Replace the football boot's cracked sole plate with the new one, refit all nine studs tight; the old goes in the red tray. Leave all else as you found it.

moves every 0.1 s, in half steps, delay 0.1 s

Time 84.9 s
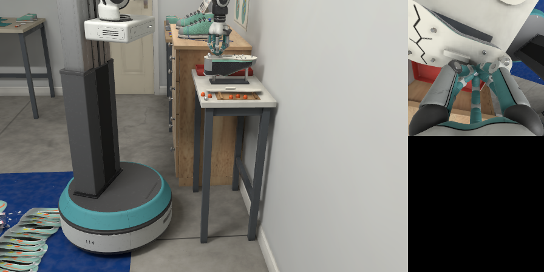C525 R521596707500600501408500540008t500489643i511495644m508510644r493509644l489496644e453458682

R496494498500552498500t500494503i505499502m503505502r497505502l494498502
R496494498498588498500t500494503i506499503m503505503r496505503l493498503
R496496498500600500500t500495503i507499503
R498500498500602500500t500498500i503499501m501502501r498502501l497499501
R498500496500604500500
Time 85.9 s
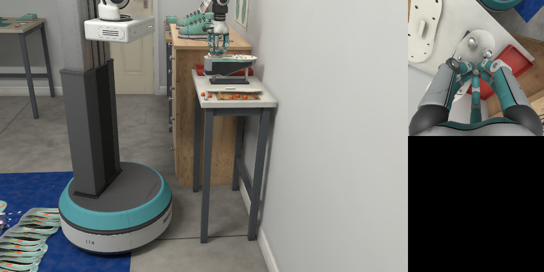C525 R521595707500600500530500595020t500482646i517494647m510514647r489515647l483494646e452458682

R498500498500602500500
R496500500500602500500
R496500500500604500500
R498500498500604500500
R498500498500602500500
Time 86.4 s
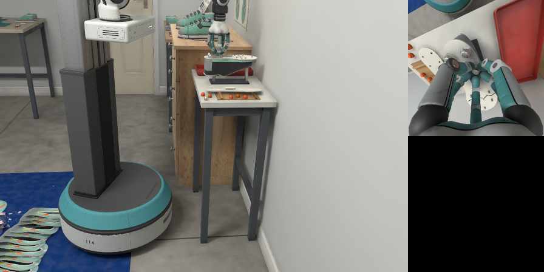C525 R521595707500600500596500528020t500482646i517494647m510515647r489515647l483494646e452458682

R496502498500602500500
R496500498500602500500
R498500498500602500500
R498500498500602498500
R496502498500602498500
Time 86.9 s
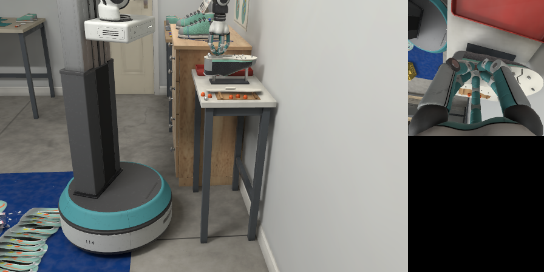C525 R521595707499600500578500437020t500482646i517494647m510515647r489515647l483494646e452458682

R496500498502602500500
R498500498502602500500
R498500498500602500500
R496500498500602500500
R496500498500602500500
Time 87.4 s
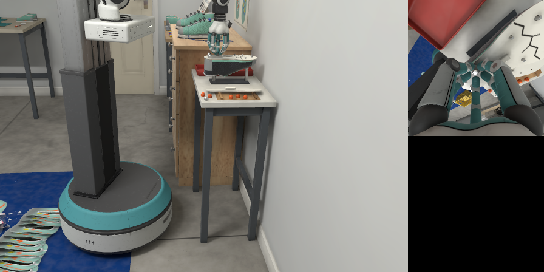C525 R521595707500600500492500400020t500482646i517494647m510515647r489515647l483494646e452458682

R496502498500602500500
R498504498500600500500i499501500m500499500r501499500
R498506500500572500500t500503501i497501500m498497500r503497500l504501500
R498508500t500503498i494502496m496495497r504495497l505502497
R496508498500476500500t500512493i482506489m489485489r511485489l517506490
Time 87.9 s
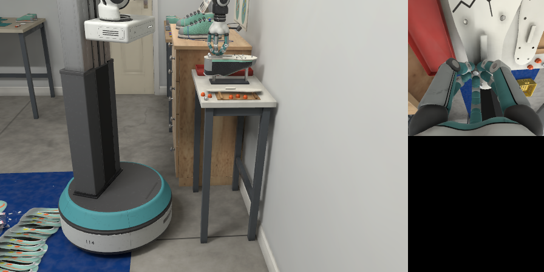C525 R521596707500600500417500444017t500483647i515495647m510513647r491513647l484495647e453459682

R496504498500428498500t500511494i484505490m490487490r510487490l515505491
R498504498500402498500t500504499i492503496m496494497r506494496l507503497
R498506498500396500500t500502500i494502498r504496498l505502498
R496506498500396500500t500503499i493503497m496494497r505495497l506502497
R496506498500396500500t500504498i492503496m495493496r506494496l507502496
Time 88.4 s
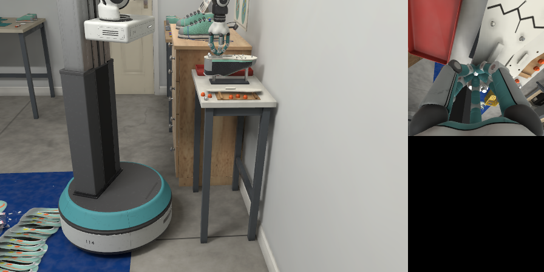C525 R521596707500600500466500406009t500487645i511496645m507510644r492509645l488496644e453458682

R496506498500396500500t500505497i491503494m495492495r507493494l508503495
R496508498500396500500t500506497i490504494m494491494r507492494l510503495
R496506498500396500500t500506496i489504493m494491493r508491493l511504494
R496506498500396500500t500507496i488504492m493490492r509490492l512504493
R496508498500396500500t500508495i486505491m492489491r509489491l513505492
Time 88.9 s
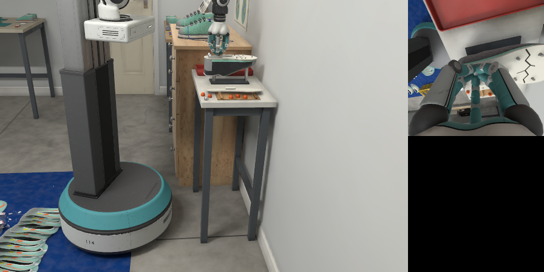C525 R521596707500600500566500425008t500488644i511496645m507510645r492509645l489496644e453458682

R496508498500396500500i485505490m491488490r510488490l514505491
R496506496500396500500t500509494i484506489m491487489r510487489l515505490
R496508496500396500500t500510494i483506489m490486489r511486489l516506490
R496508496500396500500
R496506496500396500500t500511494i482506488m489485488r512485488l517506489
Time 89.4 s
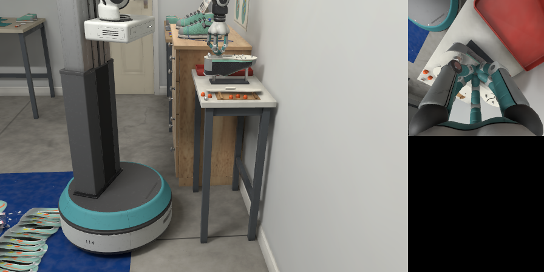C525 R521596707500600500600500502008t500488644i511496645m507510645r492509645l489496644e453458682

R496508496498396500500
R496508496498394500500
R498508496500394500500t500509495i483506489m490486489r511487489l515505490
R498508496500396500500t500508495i484505490m491487490r510487490
R498508498498396500500i485505490r510488490l514505491
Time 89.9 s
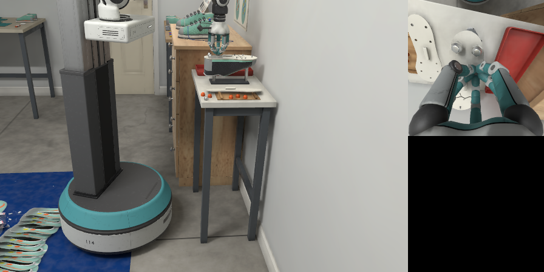C525 R521596707500600501554499584007t500488644i511496645m507510645r493509645l489496644e453458682

R498508498498396500500m491488491r509488491l513505492
R498508498500396500500t500507496i486505491m492488491r509489491
R498508496500396500500
R498508496500396498500l512504492
R498508498500396498500
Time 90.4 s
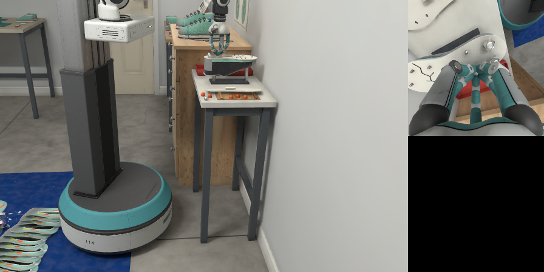C525 R521596707499600500462499592008t500488644i511496645m507510645r493509645l489496644e453458682

R498508498500396498500
R498508498500406498500
R498508498500442498500
hold
hold
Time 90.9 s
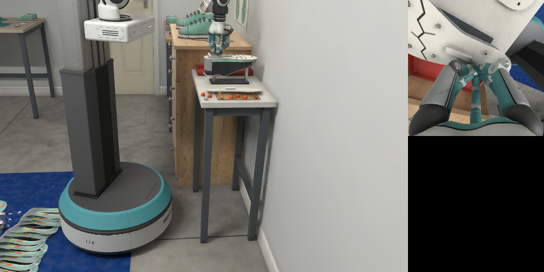C525 R521596707500600500406500535008t500488644i511497645m507510645r493509645l489496644e453458682

Rm492489491
R498504498t500505497i488504493m493490493r507491493l510504494
R498500498500506500500t500500499i496501497m498496497r503497497l503501498
R498498498500542500500t500495502i504499501m502503501r498503501l496499502
R496496498500580498500t500494502i506498501m503505501r497505501l494498502
R496496498500598498500t500495502i506498502m503505502r496505502l494498502
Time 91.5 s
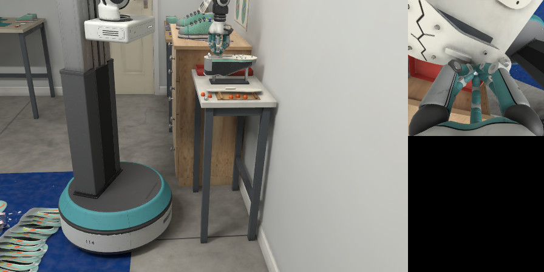C525 R521596707499600500411499546010t500487645i512496645m508510645r493510645l488496645e453458682

R496498498500602500500l497499501
R496500498500604500500m501501501r499501501
R498502498500602500500
R498502498500602500500
R496500498500602500500
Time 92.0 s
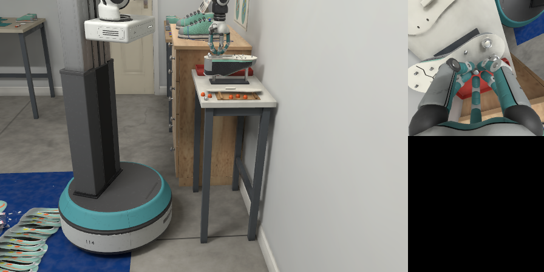C525 R521595707500600500486500599021t500482647i517494647m511515647r489515647l483494646e452458682

R496500498500602500500
R496500498502602500500
R498500498502604500500
R498500498500604500500
R496502498500602500500
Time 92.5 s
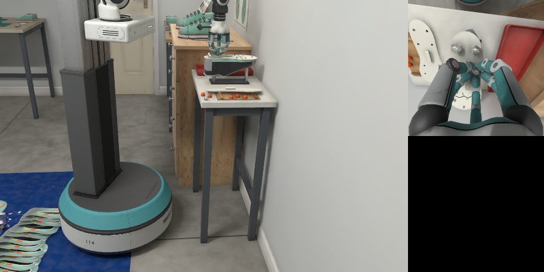C525 R521595707500600500574500567020t500482647i517494647m511515647r489515647l483494646e452458682

R496502500500602500500
R498500498500602500500
R498500498500602500500
R498500498500602500500
R496500498500602500500
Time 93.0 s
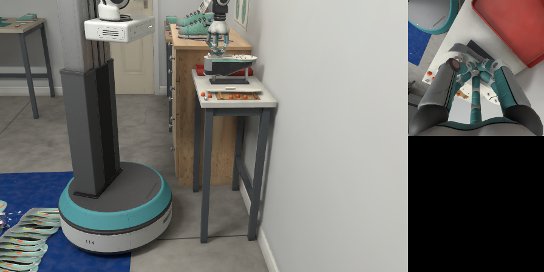C525 R521595707500600500597500476020t500482647i517494647m511515647r489515647l483494646e452458682

R496500498500602498500
R498500498500602498500
R498500498502602500500
R496502498502602500500
R496502498500602500500
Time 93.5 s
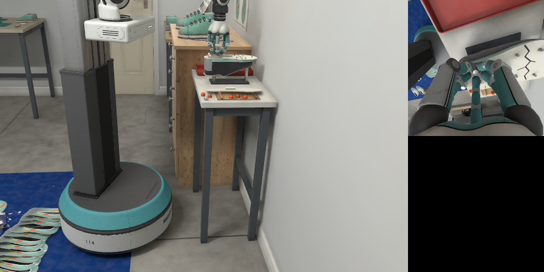C525 R521595707500600500536500407020t500482647i517494647m511515647r489515647l483494646e452458682

R496500500500602500500
R498500500500602500500
R498500498500602500500
R496502498500602500500
R496504498500582500500t500503500i497501500m498497500r502497500l503501500
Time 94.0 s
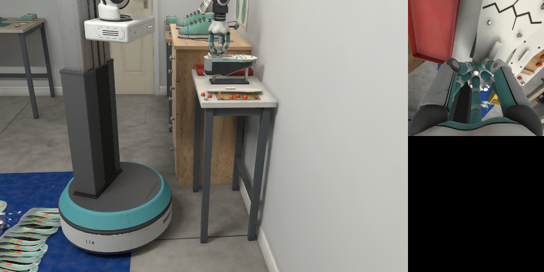C525 R521595707500600500443500418020t500482647i517494647m511515647r489515647l483494646e452458682

R496508498500542500500t500503499i496502498m497496498r503496498l503501499
R498510498500492500500t500510494i485505491m491487491r510487491l514505492
R498506498500440500500t500502500i498501500m499499500r501499500l502500500
R498502498500408498500t500503499i494502498m497495498r504495497l505502498
R498504498500398498500i495501498
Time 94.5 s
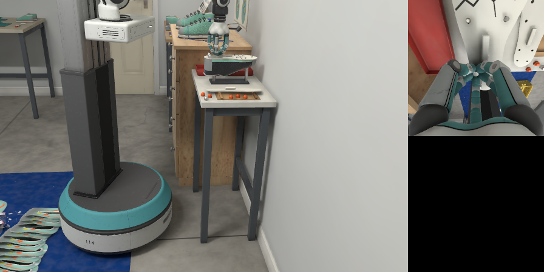C525 R521596707500600500429500429012t500486645i513496645m508511645r491511646l486495645e453459682

R496504498500396500500m497494497r505495496l506502497
R496504498500396500500m498495497
R496504498500396500500
R496504498500396500500
R496504498500396500500r504497498l505503496
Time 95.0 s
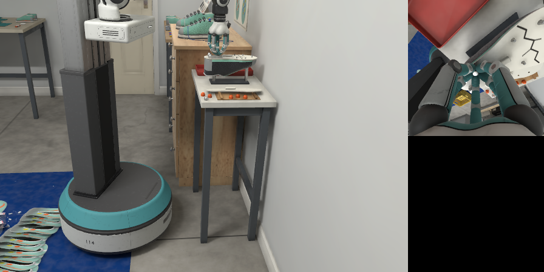C525 R521596707500600500517500401011t500486646i513496646m507510645r492510645l487495646e453458682

R496504498500396500500m498497498
R496504498500396500500
R496506498500396500500
R496506498500396500500
R496506498500396502500t500504498i495501497m499498499l504501498
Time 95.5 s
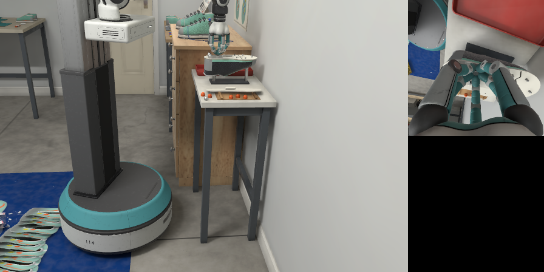C525 R521596707501600500591499458010t500486646i513496646m507510644r492510645l487496644e453458682

R496506498500396502500
R496506498500396500500
R496506498500394500500
R496506498500394500500
R496506496500396500500
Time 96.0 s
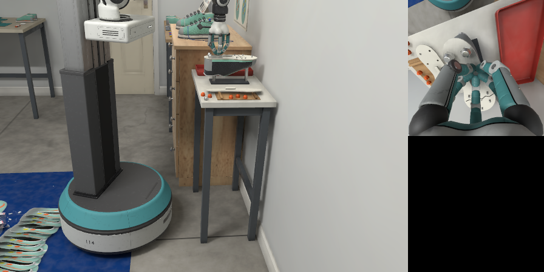C525 R521596707500600500586500552009t500486645i512496645m507510644r492510645l488496644e453458682

R496506496500396500500
R496506498498396500500
R496506498498396500500t500504498i495501498m498496498l505502498
R496506498500396500500t500505497i493501497m497495497r504496497l506502497
R496506496500396500500t500506497m496494497r505495497l507503497
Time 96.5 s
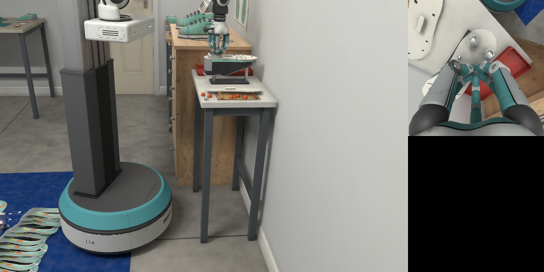C525 R521596707500600500506500600009t500487645i512496644m507510645r493510645l488496644e453458682

R496506496500396500500t500507496i491502495m496493496r506494496l508503496
R496506496500396500500i490503494m494491494r507491494l509503495
R496508496500396498500i489504493m493490493r507490493l510504493
R496508496500396498500t500507496i488504493m492489492r508489492l511504493
R496508496500396500500t500508495i487504491m492488491r509489491l512504492
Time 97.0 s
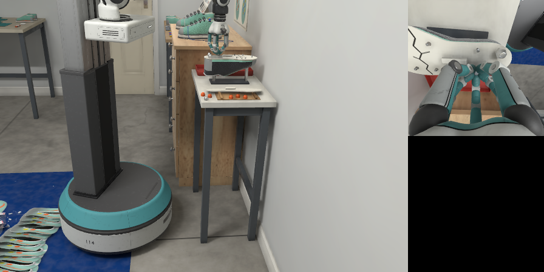C525 R521596707500600501421500562008t500488645i512497645m507510645r493509645l489496644e453458682

R496508496498396500500t500509495i486504491m491487491r510488491l513505492
R496508496498418498500t500510494i485505490m491486489r510487489l514505490
R498508496500458498500i484505489m490485489r511486489l515506490
R498508496500488500500
hold
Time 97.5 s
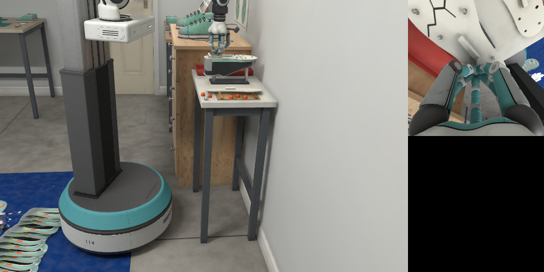C525 R521596707500600500400500491008t500488644i512497644m506510645r492509645l489496644e453458682

hold
R498502496t500508495i486504491m492487490r510488490l513505491
R498500496500506498500t500503498i493502496m497493495r505495495l506503496
R498498496500542498500t500496501i502499501m502501500r499503500l497500501
R498496496500580500500t500494502i506498502m504504502r497505502l494499502
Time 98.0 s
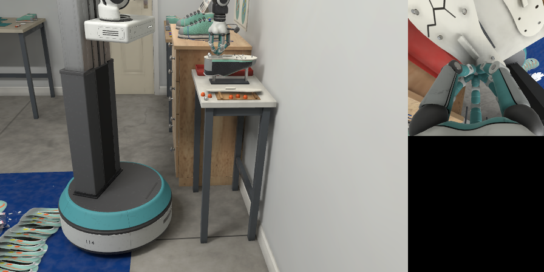C525 R521595707500600500400500497009t500488644i511496644m507510645r492510645l489496644e453458682

R496496498500598500500t500494502m504505502r497505502l494498502
R496498500500602500500t500497502l496498502
R496500500500602500500t500499501m501501501l499499501
R498500498500602500500
R498502498500602500500
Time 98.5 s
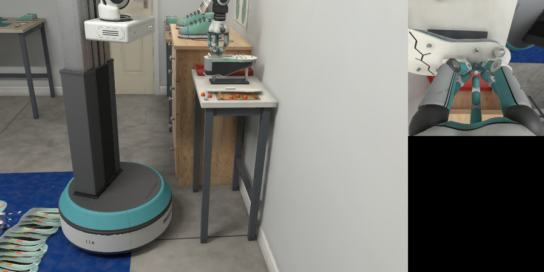C525 R521595707500600500438500578020t500482647i517495646m511515647r490515647l483494647e452458682

R496502498500602500500
R496500498500602500500
R498500498500602500500r500499500
R498500498500602500500
R496500498500602500500
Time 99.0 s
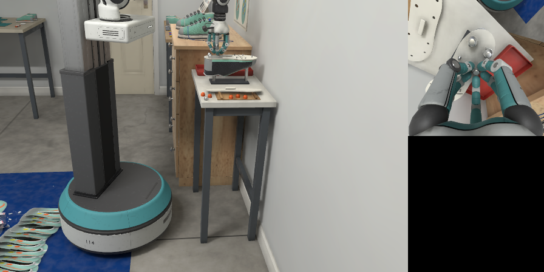C525 R521595707500600500529500596020t500482647i517495646m510514647r489515647l483494647e452458682

R496500498500602500500
R496502498500602500500
R498502498500602500500
R498500500500602500500
R498500498500602500500
